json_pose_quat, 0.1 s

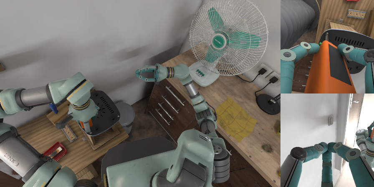R 539 -90 416, 16 99 -3, -85 15 50, 0, tips 0 -7 147, 6 5 148, -7 4 147. L 319 188 422, -1 2 -100, 41 91 1, 39, tips 0 29 146, 23 -10 146, -23 -17 146. Base. Camera 27 130 1066, 50 -25 -83, -26 -96 13
{"right": {"position": [0.539, -0.090, 0.416], "rotation": [0.394, -0.308, 0.649, 0.573], "gripper": 0.000, "thumb": [0.000, -0.007, 0.147], "index": [0.006, 0.005, 0.148], "middle": [-0.007, 0.004, 0.147]}, "left": {"position": [0.319, 0.188, 0.422], "rotation": [0.006, -0.211, -0.977, -0.006], "gripper": 0.039, "thumb": [0.000, 0.029, 0.146], "index": [0.023, -0.010, 0.146], "middle": [-0.023, -0.017, 0.146]}, "base": [0.000, 0.000, 0.000]}

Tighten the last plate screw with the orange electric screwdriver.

{"right": {"position": [0.539, -0.091, 0.415], "thumb": [0.000, -0.004, 0.145], "index": [-0.001, 0.002, 0.145], "middle": [-0.003, 0.002, 0.145]}, "left": {"position": [0.319, 0.187, 0.416], "rotation": [-0.002, -0.211, -0.977, -0.004], "gripper": 0.024, "thumb": [0.000, 0.002, 0.133], "index": [-0.009, 0.005, 0.125], "middle": [0.008, 0.005, 0.125]}}
